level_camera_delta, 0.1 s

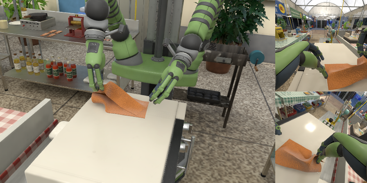R -110 371 698, 7 99 9, -14 10 -98, 1, tips 15 30 146, 24 45 145, 6 46 144. L 74 396 685, -57 79 -22, -3 25 97, 46, tips 14 -10 146, 23 -71 144, 6 -71 144. Camera 722, 2 48 87, 100 -5 0

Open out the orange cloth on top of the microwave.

R499500499498501491499t501513499i497491495m500495497 L490493496506508479518t501509499i500492500m500491500
